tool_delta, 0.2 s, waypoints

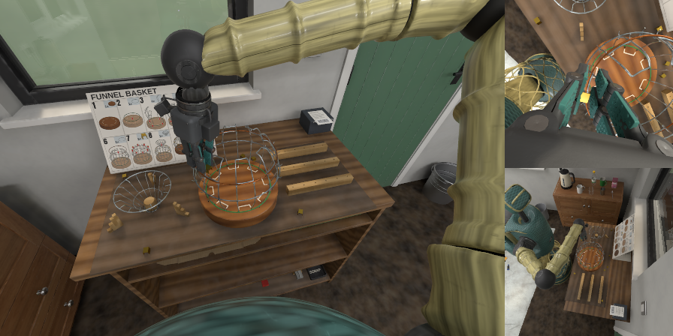R -126 347 383, -11 99 7, 54 1 84, 14. Base. Head -9 44. Camera 1458, 0 70 72, 100 0 0

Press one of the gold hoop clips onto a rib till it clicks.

R501498495500500500486 B500500500
